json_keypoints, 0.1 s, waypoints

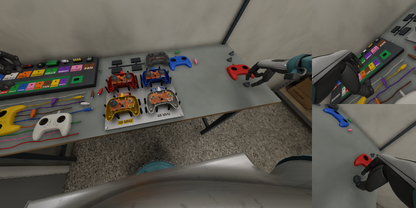R 451 -521 29, 0 0 -100, 100 0 0, 13, tips 15 27 125, 15 67 126, 7 43 74. L 528 390 142, 0 0 -100, -100 0 0, 28, tips 16 -17 107, 16 -77 108, 6 -43 74. Base. Camera 199 -13 400, 50 -10 -86, -19 -98 0
{"right": {"points": [451.4, -521.7, 149.2, 434.4, -521.4, 29.3, 467.8, -521.4, 29.2], "thumb": [14.9, 26.6, 124.7], "index": [14.9, 66.9, 125.8], "middle": [6.6, 43.1, 74.1]}, "left": {"points": [528.1, 389.7, 261.7, 503.7, 390.0, 141.7, 552.2, 390.3, 141.6], "thumb": [16.2, -16.8, 106.6], "index": [15.9, -77.1, 108.0], "middle": [6.2, -43.4, 73.9]}, "base": [0.0, 0.0, 0.000]}

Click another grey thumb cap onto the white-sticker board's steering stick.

{"right": {"points": [452.6, -521.1, 142.3, 435.0, -521.3, 22.5, 468.4, -521.0, 22.2], "thumb": [15.1, 26.7, 124.7], "index": [15.3, 67.4, 125.8], "middle": [6.5, 43.2, 74.3]}, "left": {"points": [528.6, 389.6, 261.6, 504.3, 389.9, 141.6, 552.8, 390.1, 141.6], "thumb": [15.8, -16.5, 106.3], "index": [15.6, -76.9, 107.9], "middle": [6.2, -43.4, 74.0]}, "base": [0.1, -0.2, 0.000]}
